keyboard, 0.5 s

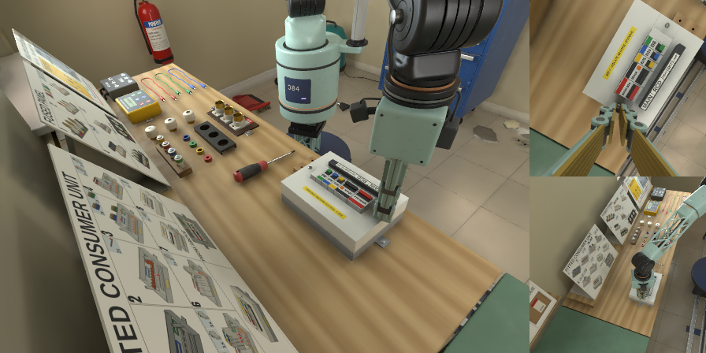R 189 442 366, 0 100 0, 50 0 87, 7. Base. Camera 534, -7 67 73, 100 10 0

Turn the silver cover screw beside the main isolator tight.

> a6 s4 e43 x2
